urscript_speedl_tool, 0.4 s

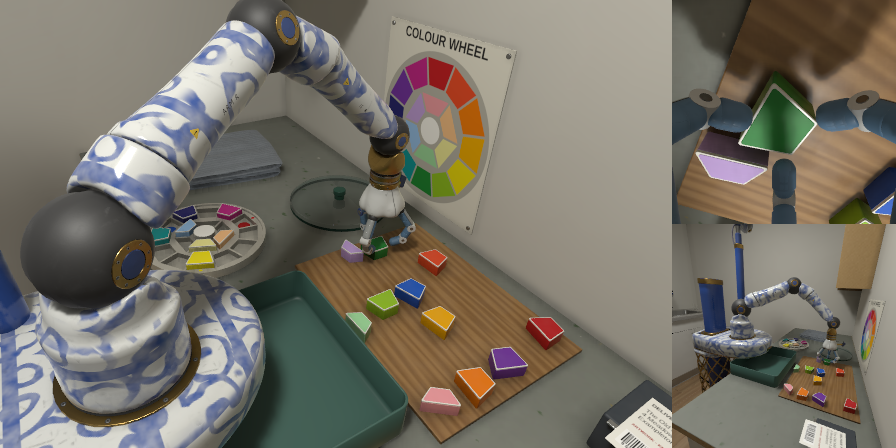R 108 579 782, 0 100 0, 50 0 -87, 47, tips 0 -31 133, 27 16 133, -27 16 133. Base. Camera 614, 2 56 83, 100 -3 0

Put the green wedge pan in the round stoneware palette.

speedl(in_tool([-0.001, 0.001, 0.010, 0.00, 0.00, 0.00]), a=5)
rq_move(210)
set_thumb([0.000, 0.010, 0.000])
set_index([-0.017, -0.008, -0.001])
set_middle([0.012, -0.007, 0.001])
set_base([0.000, 0.000, 0.000])
